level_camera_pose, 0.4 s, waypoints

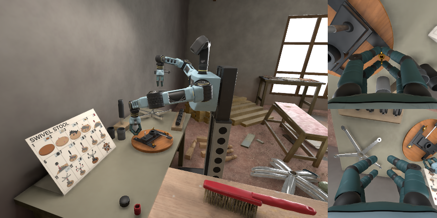R -29 280 1440, 0 100 0, -8 0 -100, 20, tips 19 -18 131, 19 18 131, -19 18 131, -19 -18 131. L -203 581 1086, 0 100 0, -98 0 -21, 0, tips 18 5 131, 19 -9 131, -19 -9 131, -19 6 131. Base. Camera 670, 1 34 94, 100 -2 0
R493570610500600500492500400020t500500500i500500500m500500500r500500500 L449645522500600500402500479000t500500500i500500500m500500500r500500500 B500500500

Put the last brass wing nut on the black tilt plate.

R493570610500600500492500400019i500499499m500499499r500501499 L450651520t500490495i500516492m500515493r500485492 B500499500
